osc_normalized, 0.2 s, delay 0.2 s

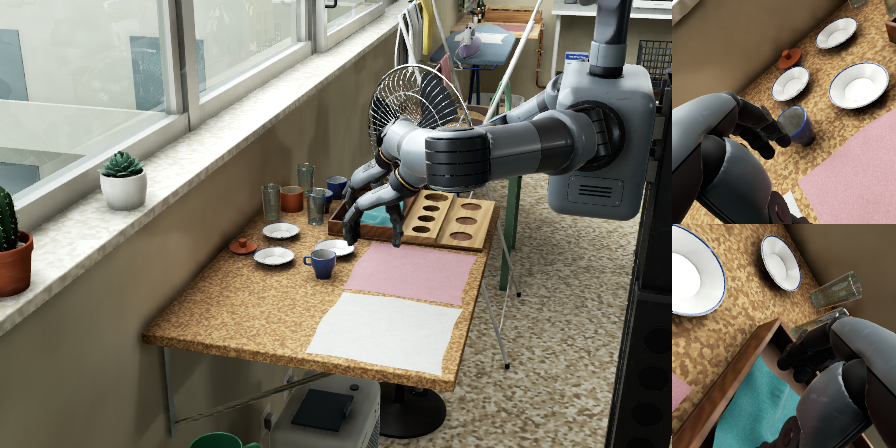R 544 -149 69, -9 -33 -94, 99 2 -11, 72, tips 17 3 124, 28 92 125, 6 91 124, -17 91 121. L 464 118 115, 1 -3 -100, -100 5 -1, 71, tips 17 -3 124, 28 -90 125, 6 -90 125, -16 -90 121. Base. Camera 92 1618 794, 27 -88 -39, -96 -29 0

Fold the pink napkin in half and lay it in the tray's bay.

[-0.071, 0.044, 0.091, 0.127, -0.043, 0.002, -0.47, 0.000, -0.037, 0.000, 0.000, 0.000, 0.000, 0.000, 0.010, 0.006, 0.000, 0.000, 0.000, 0.000, 0.000, 0.000, 0.000, 0.000, 0.000, -0.49, 0.000, 0.000, 0.000, 0.000, 0.000, 0.000, 0.000, 0.000, 0.000, 0.000, 0.000, 0.000, 0.000, 0.000, 0.000]
